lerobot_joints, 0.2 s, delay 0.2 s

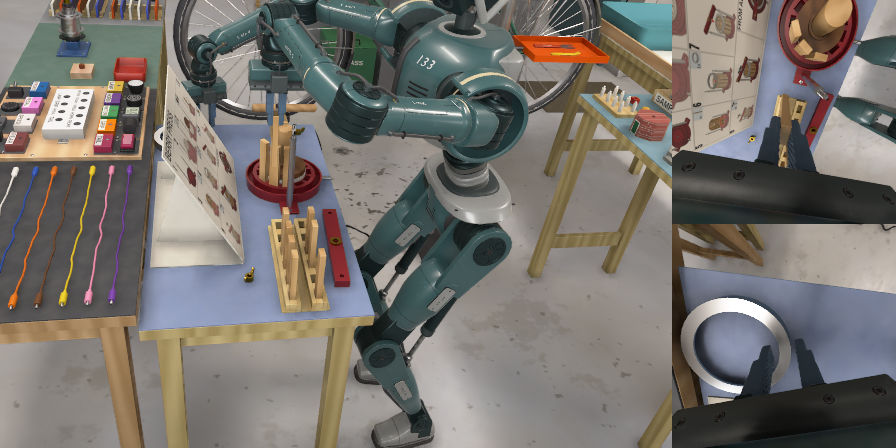R joints 93 42 -114 66 -79 71 -87, 564 -340 45, 0 0 -100, -95 -32 0, 28. L joints 104 23 -84 96 104 -100 -15, 427 50 259, 0 1 -100, -100 2 0, 11. Torso joints 388. Base. Camera 598 1235 872, -22 -78 -59, -98 20 9
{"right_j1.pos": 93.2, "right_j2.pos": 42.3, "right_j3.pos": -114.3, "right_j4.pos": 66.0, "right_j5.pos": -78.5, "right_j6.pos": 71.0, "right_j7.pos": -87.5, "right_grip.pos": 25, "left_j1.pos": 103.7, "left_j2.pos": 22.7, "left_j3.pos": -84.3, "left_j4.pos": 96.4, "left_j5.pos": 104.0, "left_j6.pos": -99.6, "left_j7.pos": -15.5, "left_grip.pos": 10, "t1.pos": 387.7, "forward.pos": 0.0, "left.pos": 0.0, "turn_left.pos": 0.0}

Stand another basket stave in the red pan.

{"right_j1.pos": 93.2, "right_j2.pos": 42.4, "right_j3.pos": -114.3, "right_j4.pos": 66.1, "right_j5.pos": -78.5, "right_j6.pos": 71.0, "right_j7.pos": -87.5, "right_grip.pos": 25, "left_j1.pos": 106.8, "left_j2.pos": 5.1, "left_j3.pos": -83.3, "left_j4.pos": 78.9, "left_j5.pos": 105.1, "left_j6.pos": -101.1, "left_j7.pos": -14.7, "left_grip.pos": 0, "t1.pos": 386.8, "forward.pos": -0.2, "left.pos": -0.1, "turn_left.pos": 0.0}
